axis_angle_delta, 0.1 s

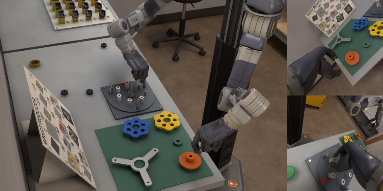R 315 -156 66, 1 0 -100, -18 98 0, 6, tips 15 32 124, 16 59 125, 7 45 63, -10 42 56, -22 41 51. L 441 347 133, 0 0 -100, -82 57 0, 41, tips 15 -19 124, 23 -75 125, 7 -75 126, -10 -40 66, -22 -39 60. Base. Camera 1252 922 1125, -52 -58 -63, -76 64 4

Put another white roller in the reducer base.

right position: 0.0 0.0 -0.5; gripper: 0.0; thumb: 0.1 1.1 -0.3; index: 0.2 -1.0 -0.3; middle: 0.0 0.0 0.0; ring: 0.0 0.0 0.0; little: 0.1 0.0 0.0
left gripper: 4.0; thumb: 0.0 0.0 0.0; index: 0.0 0.0 0.0; middle: 0.0 0.0 0.0; ring: 0.0 0.0 -0.1; little: 0.0 0.0 -0.1
base: 0.0 0.0 0.0
